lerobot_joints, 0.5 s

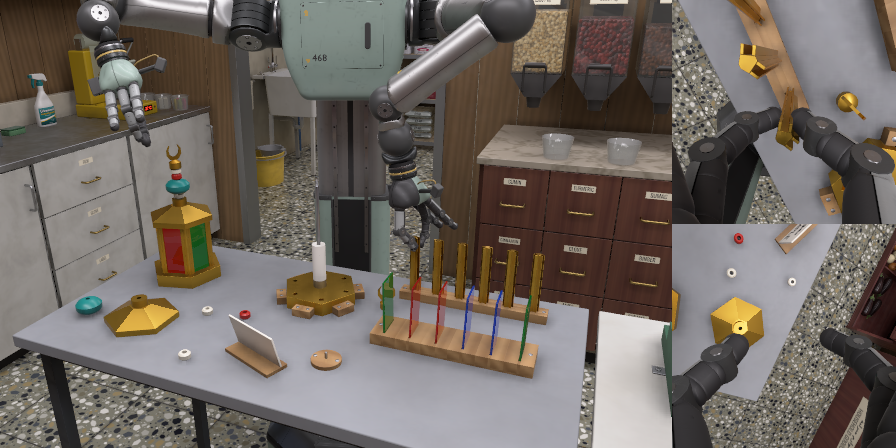R joints 127 76 -116 109 -71 20 111, 521 -359 1243, 26 35 -90, 91 22 35, 53, tips 0 -36 145, 23 103 129, 0 35 147, -23 103 129. L joints 97 21 -130 122 -67 -18 -38, 392 183 981, 10 22 -97, 70 -71 -9, 4, tips 0 13 145, 23 -97 134, 0 -8 146, -23 -98 134. Torso joints 913. Base. Camera 1613 140 1489, -93 -10 -36, -10 99 -2
{"right_j1.pos": 127.2, "right_j2.pos": 75.7, "right_j3.pos": -116.2, "right_j4.pos": 109.1, "right_j5.pos": -71.5, "right_j6.pos": 20.0, "right_j7.pos": 110.9, "right_grip.pos": 42, "right_thumb_x.pos": 0.0, "right_thumb_y.pos": -36.0, "right_thumb_z.pos": 144.8, "right_index_x.pos": 23.0, "right_index_y.pos": 102.6, "right_index_z.pos": 129.3, "right_middle_x.pos": 0.0, "right_middle_y.pos": 34.6, "right_middle_z.pos": 146.7, "right_ring_x.pos": -23.0, "right_ring_y.pos": 102.6, "right_ring_z.pos": 129.3, "left_j1.pos": 97.4, "left_j2.pos": 21.1, "left_j3.pos": -130.3, "left_j4.pos": 122.1, "left_j5.pos": -67.4, "left_j6.pos": -17.6, "left_j7.pos": -37.9, "left_grip.pos": 3, "left_thumb_x.pos": 0.0, "left_thumb_y.pos": 13.3, "left_thumb_z.pos": 144.6, "left_index_x.pos": 23.0, "left_index_y.pos": -96.8, "left_index_z.pos": 134.2, "left_middle_x.pos": 0.0, "left_middle_y.pos": -8.1, "left_middle_z.pos": 146.2, "left_ring_x.pos": -23.0, "left_ring_y.pos": -97.5, "left_ring_z.pos": 133.7, "t1.pos": 912.7, "forward.pos": 0.0, "left.pos": 0.0, "turn_left.pos": 0.0}

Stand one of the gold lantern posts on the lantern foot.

{"right_j1.pos": 127.4, "right_j2.pos": 75.7, "right_j3.pos": -116.1, "right_j4.pos": 108.8, "right_j5.pos": -71.7, "right_j6.pos": 20.3, "right_j7.pos": 110.8, "right_grip.pos": 42, "right_thumb_x.pos": 0.0, "right_thumb_y.pos": -36.4, "right_thumb_z.pos": 144.8, "right_index_x.pos": 23.0, "right_index_y.pos": 102.3, "right_index_z.pos": 129.4, "right_middle_x.pos": 0.0, "right_middle_y.pos": 34.2, "right_middle_z.pos": 146.7, "right_ring_x.pos": -23.0, "right_ring_y.pos": 102.3, "right_ring_z.pos": 129.4, "left_j1.pos": 101.0, "left_j2.pos": 15.9, "left_j3.pos": -124.5, "left_j4.pos": 124.4, "left_j5.pos": -72.0, "left_j6.pos": -8.4, "left_j7.pos": -20.9, "left_grip.pos": 0, "left_thumb_x.pos": 0.0, "left_thumb_y.pos": -8.0, "left_thumb_z.pos": 133.0, "left_index_x.pos": 23.0, "left_index_y.pos": -90.4, "left_index_z.pos": 139.3, "left_middle_x.pos": 0.0, "left_middle_y.pos": 23.0, "left_middle_z.pos": 125.8, "left_ring_x.pos": -23.0, "left_ring_y.pos": -88.8, "left_ring_z.pos": 139.8, "t1.pos": 910.4, "forward.pos": -0.1, "left.pos": 0.0, "turn_left.pos": 0.0}
